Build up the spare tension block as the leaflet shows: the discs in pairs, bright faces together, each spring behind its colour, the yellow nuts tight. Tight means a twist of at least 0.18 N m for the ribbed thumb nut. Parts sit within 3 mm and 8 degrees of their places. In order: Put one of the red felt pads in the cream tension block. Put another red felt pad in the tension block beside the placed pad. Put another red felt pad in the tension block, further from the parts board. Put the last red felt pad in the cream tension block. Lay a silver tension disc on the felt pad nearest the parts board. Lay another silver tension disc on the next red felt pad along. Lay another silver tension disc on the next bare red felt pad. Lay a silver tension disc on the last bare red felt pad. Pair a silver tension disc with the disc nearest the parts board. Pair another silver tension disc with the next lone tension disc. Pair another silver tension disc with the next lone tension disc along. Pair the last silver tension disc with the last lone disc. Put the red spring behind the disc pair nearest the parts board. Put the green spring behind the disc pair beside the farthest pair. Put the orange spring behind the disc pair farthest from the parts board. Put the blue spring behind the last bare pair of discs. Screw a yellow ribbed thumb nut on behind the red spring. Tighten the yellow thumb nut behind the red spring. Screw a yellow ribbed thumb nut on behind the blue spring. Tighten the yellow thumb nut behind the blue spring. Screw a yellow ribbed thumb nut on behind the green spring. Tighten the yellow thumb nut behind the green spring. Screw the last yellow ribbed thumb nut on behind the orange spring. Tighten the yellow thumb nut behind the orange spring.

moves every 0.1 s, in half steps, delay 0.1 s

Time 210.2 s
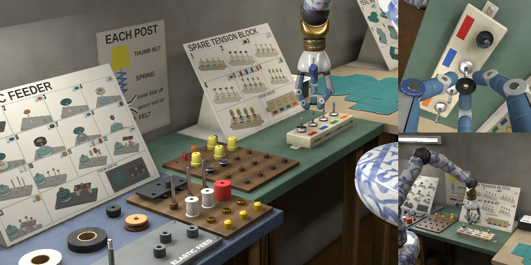C519 R571624654500600500424500565023t500482647i518510647m484510647e581518586

R500516500
R500512500
R500510500
R500510500
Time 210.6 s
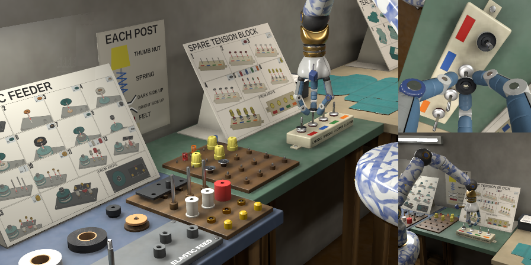C519 R571628654500600500424500565023t500482647i518510647m484510647e580520588

R500512500
R500516500
R500520500
R500520500
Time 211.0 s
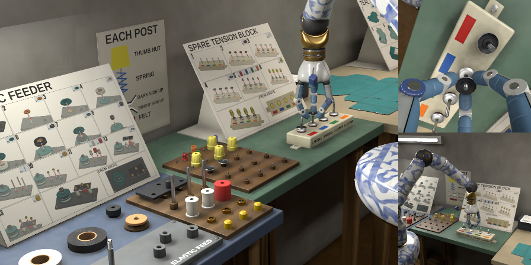C519 R571631654500600500424500565023t500482647i518510647m484510647e579521589

R500520500
R500518500
R500512500
R500508500
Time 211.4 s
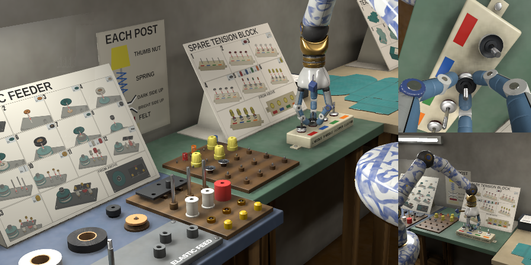C519 R571635654500600500424500565023t500482647i518510647m484510647e579523591

hold
hold
R500500498t500503498i495497498m504497498
R500498498t500501499i498499499m501499499
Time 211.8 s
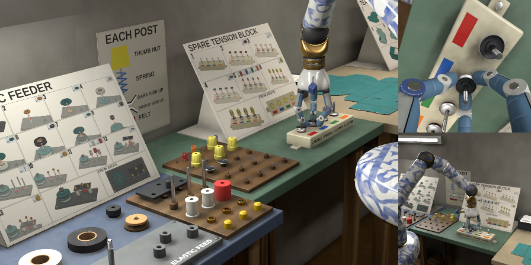C519 R571636654500600500424500565022t500482647i518510647m484510646e579523591

R500494500t500499500i501500500m499500500
R502488500t500499500i501501500m499501500
R500478500t500498500i502501500m499501500
R500468500t500498500i502501500m498501500
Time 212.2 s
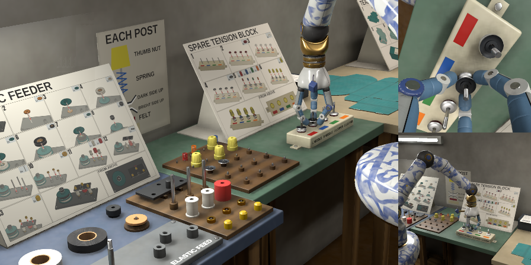C519 R571633654500600500424500565026t500480647i519511647m482511647e579522590

R500458500t500494500i505503500m495503500
R496452498i504502500
R481454486i502502499m497501500
R465462470
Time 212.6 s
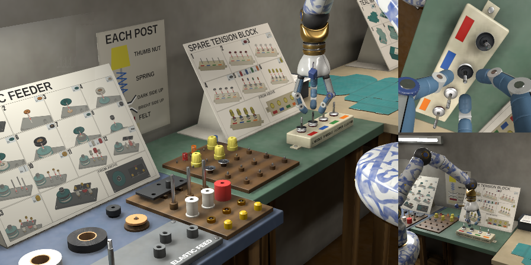C519 R569624653500600500424500565036t500474647i523513647m478514647e581517585

R449478456
R436494444
R427504437500502500500e471496456
R421506433
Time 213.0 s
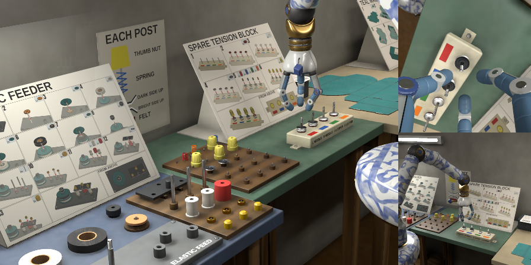C519 R556621642500600500425500566036t500474647i522513646m478513647e577514576

R417508428500502500500
R419510429498502500500
R417510428498502500500
R417508430500502500500
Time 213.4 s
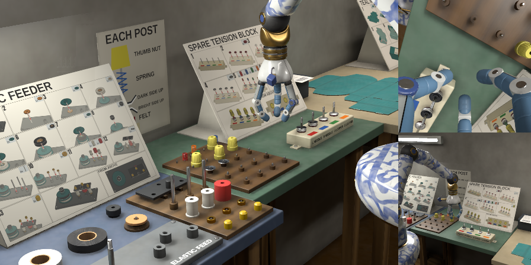C519 R538623626501600500426500567036t500474647i522513646m478513647e570515567

R416510428500502502500
R417510428500502502500
R423508435500502500500
R427508437500502500500e468520462
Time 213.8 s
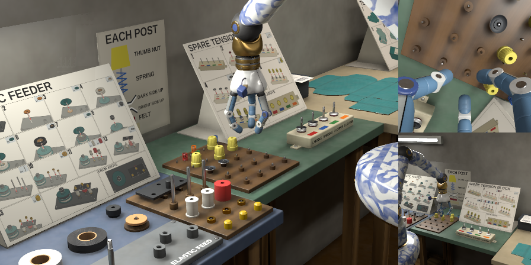C519 R520625610501600500427500568036t500474647i522513646m478513647e564517559

R436514446
R447518454
R465526470
R482530484
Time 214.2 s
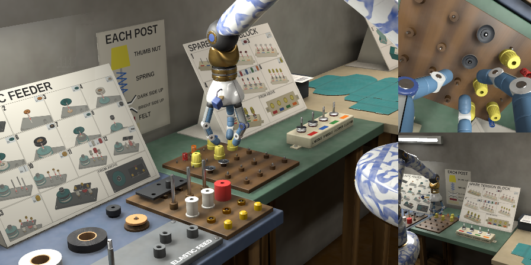C519 R509629600501600500427500569036t500474647i522513646m478513647e558522554

R491526493
R498518498
R500508500
hold
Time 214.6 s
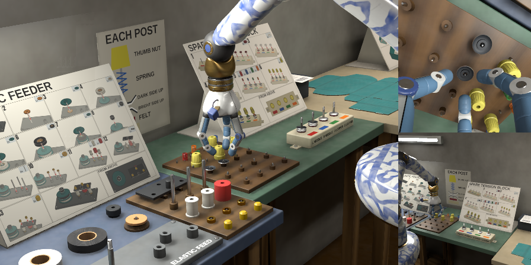C519 R507634599500600500427500568036t500474647i522513646m478513647e556524554

hold
hold
R502504502
R502512502
R500520500
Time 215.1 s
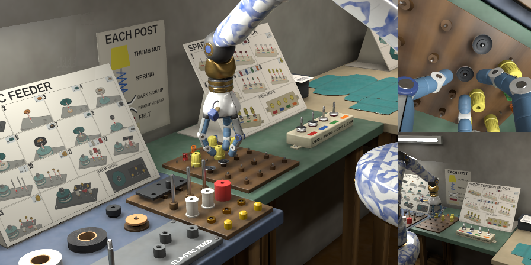C519 R507635600500600500427500568036t500474647i522513646m478513647e556525555

R500524500
R500524500
R500522500
R500514500
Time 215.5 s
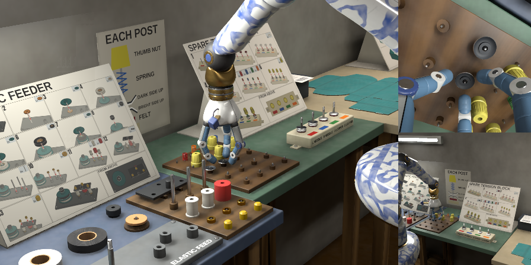C519 R507640599500600500427500568036t500474647i522513646m478513647e554528556

R500508500
R500504500
hold
hold
